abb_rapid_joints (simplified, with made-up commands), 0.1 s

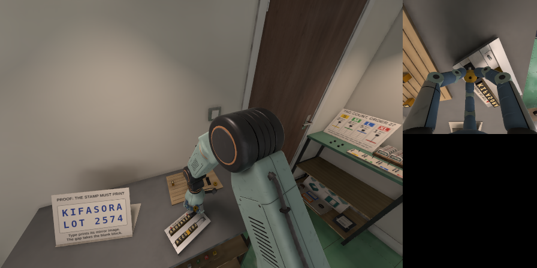R joints -9 28 117 -1 30 -128, 419 67 57, -1 1 -100, -73 68 1, 19, tips 0 -17 146, 15 9 146, -16 9 146. Torso joints 301. Base. Camera 54 178 726, 80 -31 -52, -36 -93 0
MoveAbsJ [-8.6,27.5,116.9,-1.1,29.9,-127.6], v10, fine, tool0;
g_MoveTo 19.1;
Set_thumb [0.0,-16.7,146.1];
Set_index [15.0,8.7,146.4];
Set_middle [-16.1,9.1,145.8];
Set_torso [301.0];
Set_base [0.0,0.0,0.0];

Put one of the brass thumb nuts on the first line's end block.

MoveAbsJ [-8.5,28.0,116.8,-1.0,29.6,-127.8], v20, fine, tool0;
g_MoveTo 4.1;
Set_thumb [0.0,-7.0,141.5];
Set_index [1.2,1.0,139.3];
Set_middle [-3.9,1.8,139.8];
Set_base [-0.1,0.0,0.0];
